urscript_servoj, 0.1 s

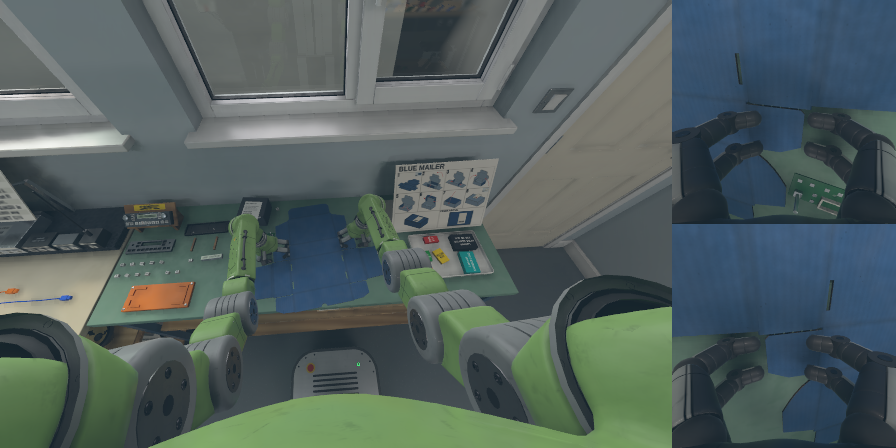R joints -4 28 14 33 41 -91 -70, 576 -101 5, -4 24 -97, -14 96 24, 45, tips 18 -31 131, 18 30 130, -18 30 131, -18 -30 130. L joints 9 11 20 52 45 -100 -63, 536 211 5, 4 -24 -97, -13 96 -24, 45, tips 18 30 130, 18 -30 131, -18 -30 131, -18 30 130. Torso joints 828. Base. Camera 106 -4 863, 56 -4 -83, -6 -100 0
servoj([-0.0730, 0.4920, 0.2368, 0.5788, 0.7216, -1.5887, -1.2299]) # right
rq_move(165) # right
set_thumb([0.018, -0.031, 0.131]) # right
set_index([0.018, 0.030, 0.130]) # right
set_middle([-0.018, 0.030, 0.131]) # right
set_ring([-0.018, -0.030, 0.130]) # right
servoj([0.1629, 0.1945, 0.3471, 0.9054, 0.7786, -1.7396, -1.0930]) # left
rq_move(164) # left
set_thumb([0.018, 0.030, 0.130]) # left
set_index([0.018, -0.030, 0.131]) # left
set_middle([-0.018, -0.030, 0.131]) # left
set_ring([-0.018, 0.030, 0.130]) # left
set_torso([0.828])
set_base([0.000, 0.000, 0.0000])

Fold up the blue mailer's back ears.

servoj([-0.0829, 0.5088, 0.2188, 0.5640, 0.7148, -1.5662, -1.2330]) # right
rq_move(163) # right
set_middle([-0.018, 0.030, 0.130]) # right
set_ring([-0.018, -0.031, 0.131]) # right
servoj([0.1524, 0.2026, 0.3351, 0.8940, 0.7716, -1.7184, -1.0960]) # left
rq_move(162) # left
set_thumb([0.018, 0.031, 0.131]) # left
set_index([0.018, -0.031, 0.131]) # left
set_middle([-0.018, -0.030, 0.130]) # left
set_base([0.000, 0.000, -0.0001])
